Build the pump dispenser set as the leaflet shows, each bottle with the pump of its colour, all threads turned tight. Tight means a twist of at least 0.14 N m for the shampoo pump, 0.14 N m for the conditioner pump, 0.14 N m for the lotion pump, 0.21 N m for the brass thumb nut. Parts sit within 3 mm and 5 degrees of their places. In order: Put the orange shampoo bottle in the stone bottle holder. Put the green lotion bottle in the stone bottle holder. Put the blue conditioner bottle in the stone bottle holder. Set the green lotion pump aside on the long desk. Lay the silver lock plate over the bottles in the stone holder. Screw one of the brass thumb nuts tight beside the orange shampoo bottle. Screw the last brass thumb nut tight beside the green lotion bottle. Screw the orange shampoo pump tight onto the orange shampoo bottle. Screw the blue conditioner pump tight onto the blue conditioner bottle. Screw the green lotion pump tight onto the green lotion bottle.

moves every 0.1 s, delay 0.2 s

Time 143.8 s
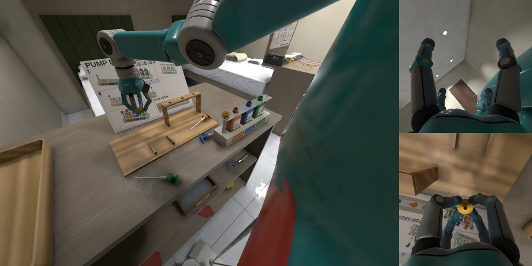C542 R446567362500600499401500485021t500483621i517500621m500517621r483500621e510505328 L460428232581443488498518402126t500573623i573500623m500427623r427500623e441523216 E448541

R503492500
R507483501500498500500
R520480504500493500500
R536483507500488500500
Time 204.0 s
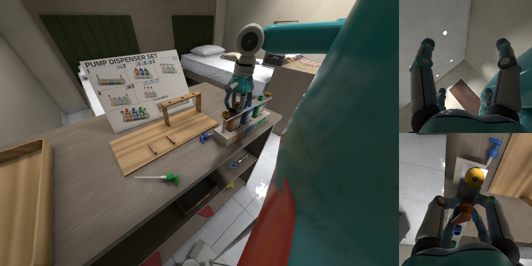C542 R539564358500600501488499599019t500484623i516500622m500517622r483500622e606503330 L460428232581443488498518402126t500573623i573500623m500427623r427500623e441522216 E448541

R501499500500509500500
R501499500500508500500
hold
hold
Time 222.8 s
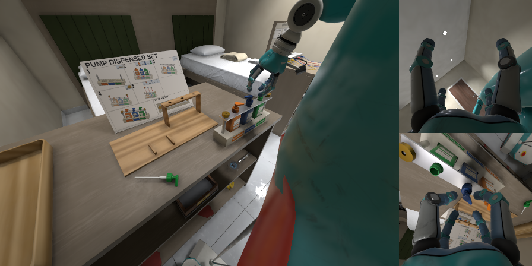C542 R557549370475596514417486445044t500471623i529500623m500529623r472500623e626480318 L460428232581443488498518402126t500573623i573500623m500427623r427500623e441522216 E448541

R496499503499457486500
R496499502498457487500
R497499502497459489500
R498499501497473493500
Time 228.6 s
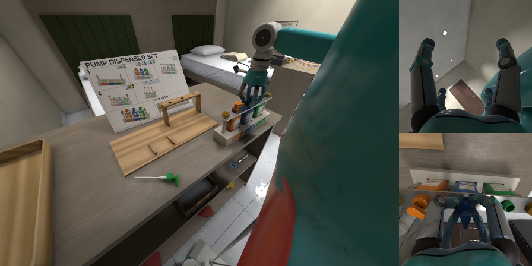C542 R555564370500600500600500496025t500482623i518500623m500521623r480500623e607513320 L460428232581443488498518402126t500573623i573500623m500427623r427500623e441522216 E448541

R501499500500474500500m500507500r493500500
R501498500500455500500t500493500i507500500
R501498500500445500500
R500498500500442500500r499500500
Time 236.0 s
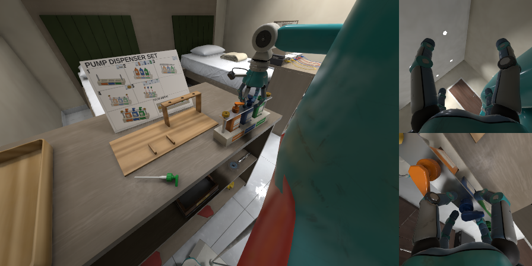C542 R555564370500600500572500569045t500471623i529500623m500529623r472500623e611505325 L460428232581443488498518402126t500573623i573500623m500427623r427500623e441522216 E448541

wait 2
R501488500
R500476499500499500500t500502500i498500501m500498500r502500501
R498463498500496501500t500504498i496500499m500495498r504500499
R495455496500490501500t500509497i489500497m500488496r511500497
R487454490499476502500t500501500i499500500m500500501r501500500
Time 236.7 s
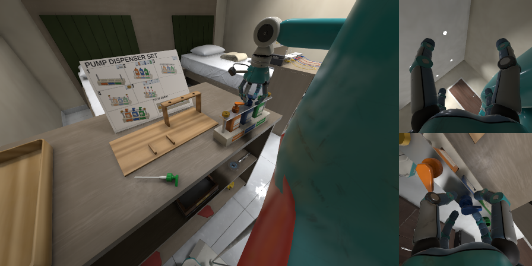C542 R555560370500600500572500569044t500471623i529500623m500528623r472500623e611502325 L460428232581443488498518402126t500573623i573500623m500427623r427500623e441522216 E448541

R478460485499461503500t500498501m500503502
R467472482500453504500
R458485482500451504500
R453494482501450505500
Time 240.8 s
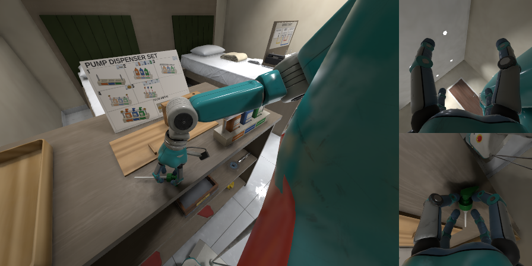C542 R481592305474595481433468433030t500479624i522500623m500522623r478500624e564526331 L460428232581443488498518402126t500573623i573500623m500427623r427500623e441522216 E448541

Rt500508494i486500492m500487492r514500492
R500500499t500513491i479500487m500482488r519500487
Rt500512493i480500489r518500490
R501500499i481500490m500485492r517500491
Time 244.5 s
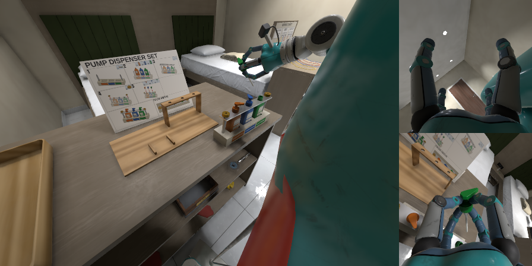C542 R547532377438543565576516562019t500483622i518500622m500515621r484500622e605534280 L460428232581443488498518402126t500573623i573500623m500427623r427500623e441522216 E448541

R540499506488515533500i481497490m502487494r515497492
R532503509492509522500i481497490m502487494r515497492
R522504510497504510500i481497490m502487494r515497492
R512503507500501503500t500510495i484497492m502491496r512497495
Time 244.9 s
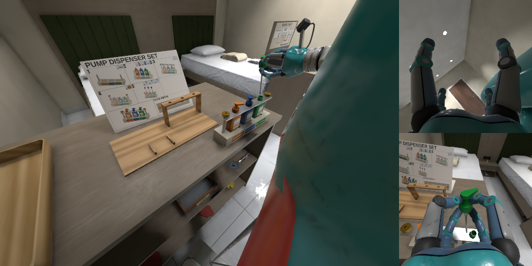C541 R565531379440526575568566532019t500483622i518500622m500515622r484500622e599537269 L460428232581443488498518402126t500573623i573500623m500427623r427500623e441522216 E448541

R505501504500500501500t500508496i486497493m502494498r509497496
Rt500509495i486497493m502494497r509497496
Rt500510495i486497493m502493497r509497495
R500499499i486497493m502493497r510497495
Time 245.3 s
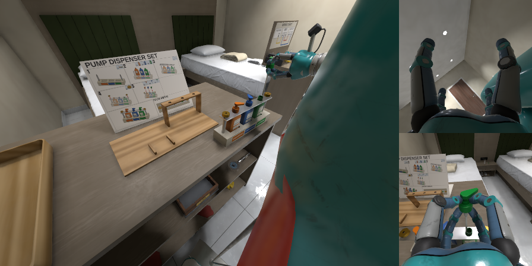C542 R571533382440522577562573528019t500483622i518500622m500516622r484500622e600537271 L460428232581443488498518402126t500573623i573500623m500427623r427500623e441522216 E448541

Ri486497493m502493497r510497495
Ri486497493m502493497r510497495
Ri486497493m502493497r510497495
Ri486497493m502493497r510497496
Ri486497493m502493497r510497496
Ri486497493m502493497r510497496
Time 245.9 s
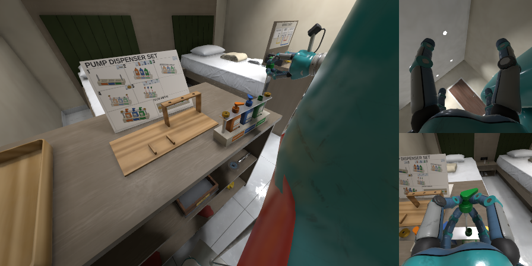C542 R571533382440522577562573528020t500483622i518500622m500516622r483500622e600537271 L460428232581443488498518402126t500573623i573500623m500427623r427500623e441522216 E448541

Ri486497493m502493497r510496495
R502501500504500501500i486497493m502493497r510496495
R503503500508500502500i486497493m502493497r510496495
R503504500506500502500i486496493m502493498r510496496
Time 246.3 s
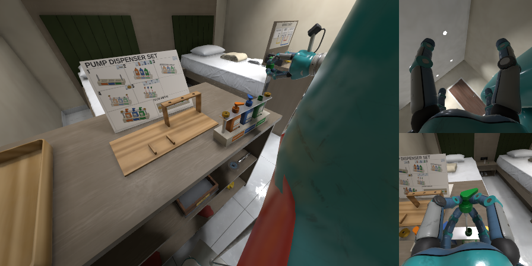C542 R571533382440522577562573528020t500483622i518500622m500516622r483500622e600537271 L460428232581443488498518402126t500573623i573500623m500427623r427500623e441522216 E448541

R501504500i486496493m502493498r510496496
R500506500i486496493m502493497r510496496
R500509500i486496493m502493497r510496495
R500512500i486496493m502493497r511496495
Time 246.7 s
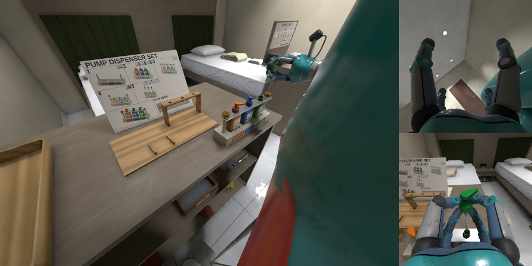C542 R572535382439515578561572534020t500484622i518500622m500517623r483500622e596539270 L460428232581443488498518402126t500573623i573500623m500427623r427500623e441522216 E448541

R500516499i486496493m502493497r511496495
R500521499i486496493m502493497r510496496
R500524500i486496493m502493497r510496496
R500524500i486496493m502493497r510496495
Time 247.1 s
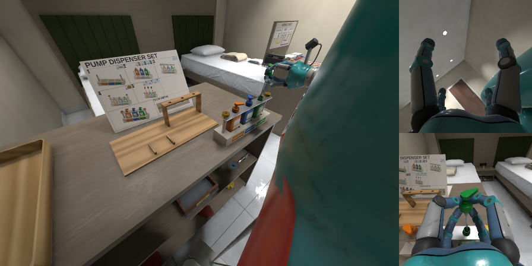C542 R572541382439515578561572533020t500484622i518500622m500517623r483500622e593540269 L460428232581443488498518402126t500573623i573500623m500427623r427500623e441522216 E448541

R501524499i486496493m502493497r511496495
R501520499i486496493m502493497r511496495
R501515500i486496493m502493497r510496496
R501511500i486496493m502493497r510496496
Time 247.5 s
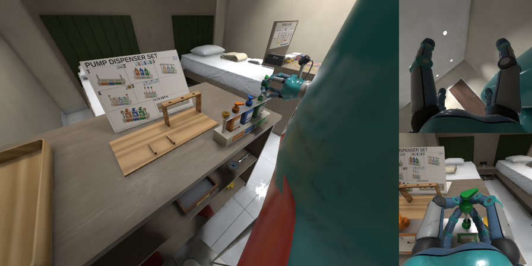C542 R572551382439515578561572533020t500484622i518500622m500517623r483500622e590542269 L460428232581443488498518402126t500573623i573500623m500427623r427500623e441522216 E448541

R500508500i486496493m502493497r510496496
R500506500i486496493m502493497r511496495
R500503500i486496493m502493497r511496495
R500501499i486496493m502493497r511496495
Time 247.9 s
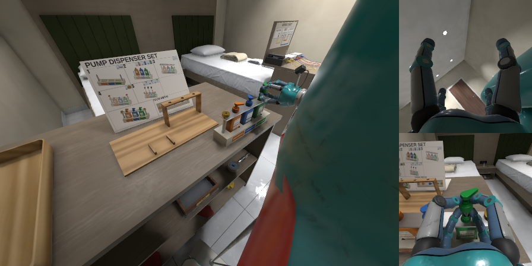C542 R572557382439515578561572533020t500484622i518500622m500517623r483500622e588542270 L460428232581443488498518402126t500573623i573500623m500427623r427500623e441522216 E448541

Ri486496493m502493497r511496495
Ri486496493m502493497r510496495
R501499500i486496493m502493497r510496495
Rt500508496i489497494m501494497r508497496
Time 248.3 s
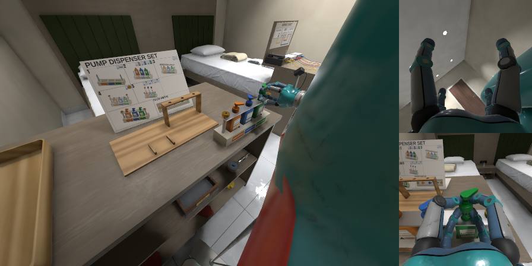C542 R572558382439515578561572533020t500484622i518500622m500517623r483500622e588543270 L460428232581443488498518402126t500573623i573500623m500427623r427500623e441522216 E448541

Rt500503499i496499498m501498499r503499499
Rt500499500i501500500m500501500r499500500
Rt500498500i502500500m500502500r498500500
Rt500497500i503500500m500503500r497500500
Rt500496500i504500500m500504500r496500500
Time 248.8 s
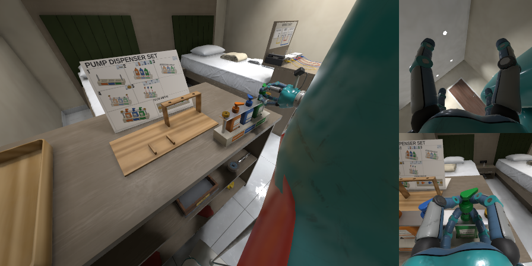C542 R572558382439515578561572533021t500483623i519500623m500518623r482500622e588543270 L460428232581443488498518402126t500573623i573500623m500427623r427500623e441522216 E448541

Rt500490500i510500500m500511500r491500500
Ri512500500
Rt500493500i511500500
Ri504500501r497500501
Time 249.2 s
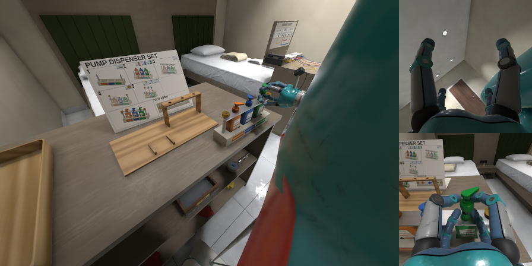C542 R572558382439515578561572533032t500477623i523500623m500523623r477500622e588543270 L460428232581443488498518402126t500573623i573500623m500427623r427500623e441522216 E448541

Rt500499501i499500501m500501501r498500501
Rm500501501
R501500500m500501501
Rm500501500
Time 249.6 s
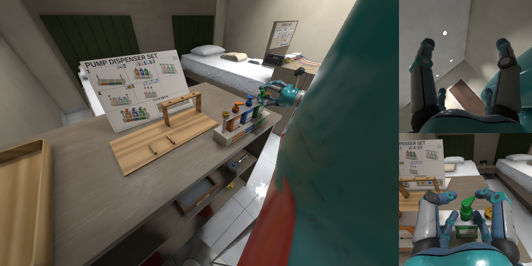C542 R572558382439515578561572533045t500471623i531500623m500529623r471500623e588543270 L460428232581443488498518402126t500573623i573500623m500427623r427500623e441522216 E448541

R501500500m500502500
hold
R502499499
R505497495501500497500m500504501
R508494491502499493500
R509488489506496481500m500501500
R508483489510492468500
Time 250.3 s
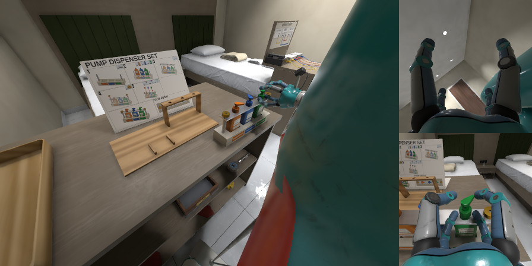C542 R573558381440516578562571534045t500471623i530500624m500529623r471500623e589542270 L460428232581443488498518402126t500573623i573500623m500427623r427500623e441522216 E448541

R506481492512489461500m500499500
R504483495512487459500m500499500e526487499
R502487498512484460500e525486505
R500490500511482461500e526485510
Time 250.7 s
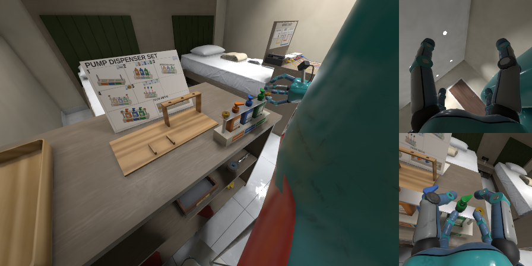C541 R576552377442533574581528551046t500471623i530500624m500530623r471500623e600537266 L460428232581443488498518402126t500573623i573500623m500427623r427500623e441522216 E448541

R499493502510480462500
R499495503509478463500
R498495503509476463500
R497496504508474464500
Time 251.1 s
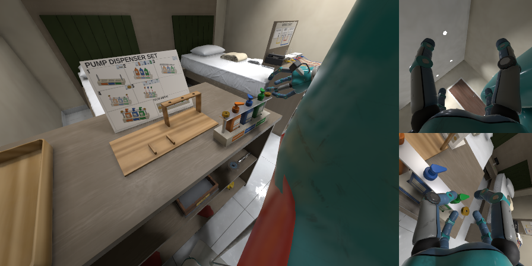C542 R576549377447552568569479569046t500471623i530500624m500530623r471500623e608532269 L460428232581443488498518402126t500573623i573500623m500427623r427500623e441522216 E448541

R497497504506472466500
R497498504505470468500
R497499505504469469500
R496498505503468470500t500501500i499500500m500499500r501500500
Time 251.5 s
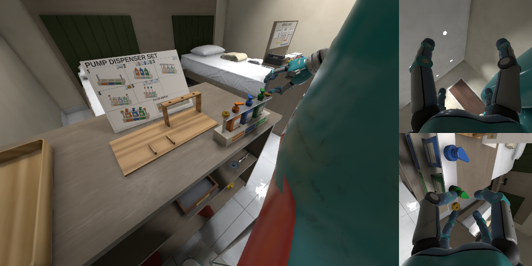C542 R575548378456570556518445582046t500471623i530500624m500530623r471500623e620521280 L460428232581443488498518402126t500573623i573500623m500427623r427500623e441522216 E448541

R496498505502466472500
R496499505501464474500
R497499505500463476500
R496498504498462477500
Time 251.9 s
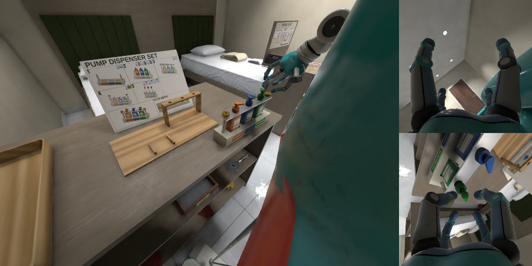C542 R574549380468585542454447571044t500471623i529500623m500529623r471500623e627507295 L460428232581443488498518402126t500573623i573500623m500427623r427500623e441522216 E448541

R496498504497461478500
R496499505496460480500
R497499505494459482500
R497499505493459484500
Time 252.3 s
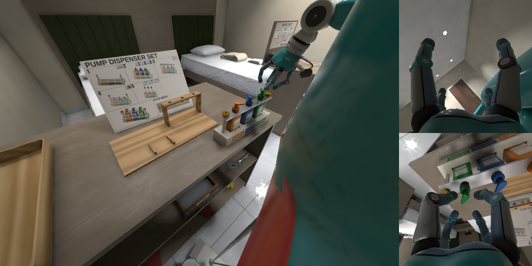C542 R573549381480595525409473532044t500472623i529500623m500529623r471500623e627493311 L460428232581443488498518402126t500573623i573500623m500427623r427500623e441522216 E448541

R497499504491459486500
R497499504490462489500
R498499503493475493500
R500499501498489497500
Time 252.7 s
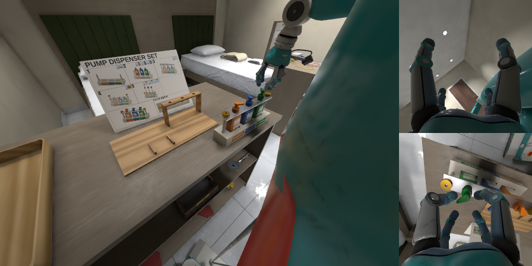C542 R572550383494600507404496473044t500472623i529500623m500529623r471500623e620482325 L460428232581443488498518402126t500573623i573500623m500427623r427500623e441522216 E448541

hold
hold
hold
hold
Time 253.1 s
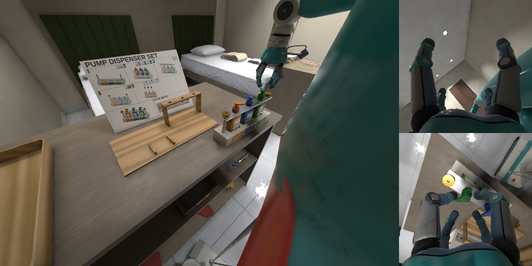C542 R571550383500600501412500452044t500472623i529500623m500529623r471500623e617480329 L460428232581443488498518402126t500573623i573500623m500427623r427500623e441522216 E448541

hold
R499506498500487500500
R497513497499477500500
R498518498500482500500
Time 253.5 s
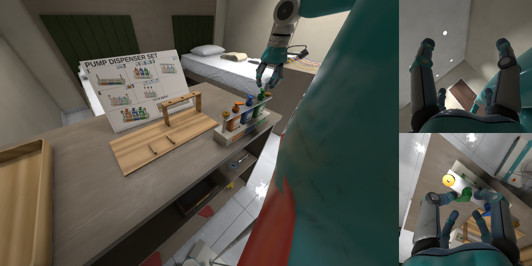C542 R571550383500600501412500452044t500472623i529500623m500529623r471500623e617480329 L460428232581443488498518402126t500573623i573500623m500427623r427500623e441522216 E448541

R500519499
R500517499500499500500
R500514500
R501510500
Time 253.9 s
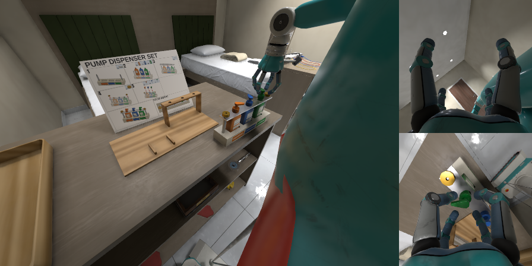C542 R570557382500600500426500433044t500472623i529500623m500529623r471500623e616484329 L460428232581443488498518402126t500573623i573500623m500427623r427500623e441522216 E448541

R501507500t500505500i495500500m500495500r504500500
R500503500t500513500i487500500m500488500r512500500
Rt500513500i487500500m500487500r512500500
Rt500506500i491500500m500491500r511500500
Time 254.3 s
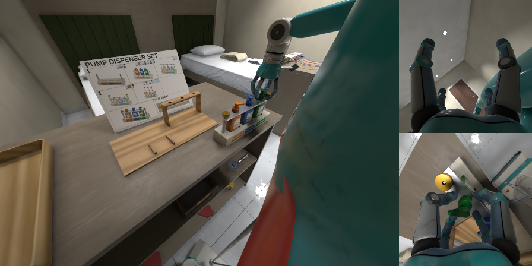C542 R570562383500600500426500433042t500473623i528500624m500528623r472500623e615487329 L460428232581443488498518402126t500573623i573500623m500427623r427500623e441522216 E448541

Rt500502499i494500499m500496499
Rt500506497i492500496m500492496r506500497
Rt500513494i483500491m500483491r514500492
Rt500517491i476500486m500476487r521500487
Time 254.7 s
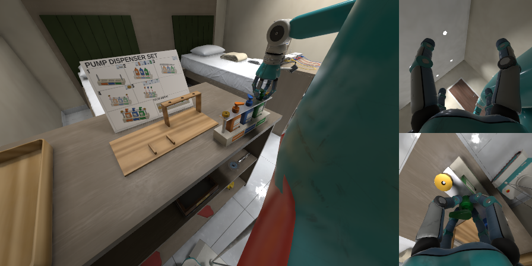C542 R570563383500600500426500433023t500482624i519500625m500519624r483500624e615487330 L460428232581443488498518402126t500573623i573500623m500427623r427500623e441522216 E448541

Rm500477486
Rt500511495i483500491m500482491r513500493
hold
Ri482500491r514500493
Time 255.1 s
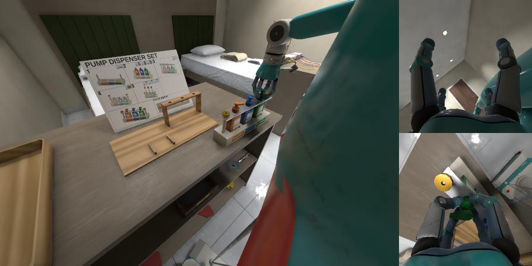C542 R570563383500600500426500433020t500485623i518500623m500518623r484500622e615487330 L460428232581443488498518402126t500573623i573500623m500427623r427500623e441522216 E448541

Rt500511494r514500493
R500499499500504500500
R500499499500523500500
R500499499500544501500
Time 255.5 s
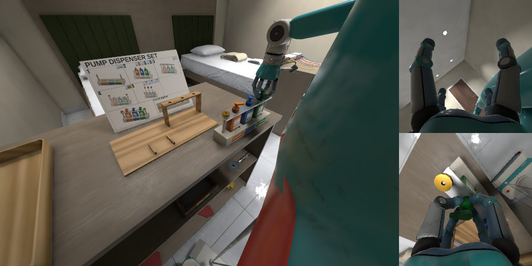C542 R570563383500600500426500433020t500485623i518500624m500518623r484500623e615487330 L460428232581443488498518402126t500573623i573500623m500427623r427500623e441522216 E448541

R500499499501555501500t500512494i481500490m501481490r515500492
R500499499500557500500m501481490r514500492
R500499499500556500500m501481490e499514495
R500499499500556501500i480500489m501480490r515500492
